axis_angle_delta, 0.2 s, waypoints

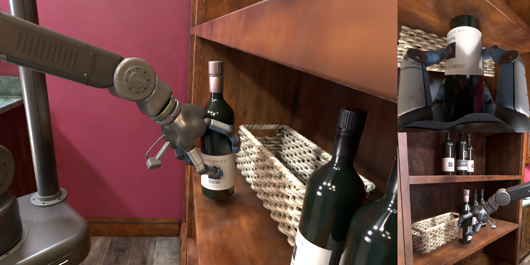R 328 385 1037, 28 69 -67, -58 67 46, 75, tips 0 -47 145, 49 3 146, 2 45 146, -43 -3 146. Camera 675 -79 1287, -62 71 -33, 74 67 5

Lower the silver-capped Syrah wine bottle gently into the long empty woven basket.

position: 0.2 -2.0 1.5; rotation: -0.21 -0.98 -0.06 8.2; gripper: 6.0; thumb: 0.0 3.3 -1.1; index: -4.7 -0.7 -1.9; middle: -0.4 -4.6 -2.2; ring: 4.5 0.8 -2.2
